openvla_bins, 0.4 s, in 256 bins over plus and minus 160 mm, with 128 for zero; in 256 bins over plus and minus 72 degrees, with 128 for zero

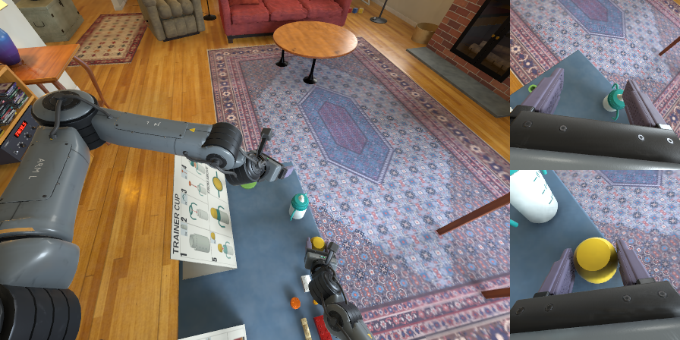R 235 279 784, 19 -26 95, 97 19 -14, 58. L 71 -23 663, 48 -10 87, 78 50 -37, 84. Head 38 54. Camera 819, 0 -59 -81

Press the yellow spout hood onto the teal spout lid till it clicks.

128 126 126 128 128 128 146 128 128 128 128 128 128 228 128 128
